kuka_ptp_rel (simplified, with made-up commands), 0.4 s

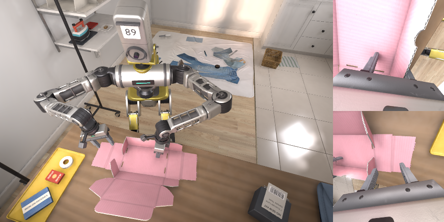R joints 86 58 -73 117 -82 92 58, 390 -190 97, 4 20 -98, 5 -98 -20, 61. L joints 100 32 -105 109 -81 71 -27, 395 70 15, -2 -13 -99, -98 19 0, 53. Torso joints 245. Base. Camera 834 91 850, -65 3 -76, 5 100 0

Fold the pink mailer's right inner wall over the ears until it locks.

R: PTP_REL {A1 -4.60, A2 2.80, A3 -4.45, A4 -0.62, A5 -7.47, A6 -0.08, A7 7.03}
R: GRIP(65.7)
L: GRIP(53.9)
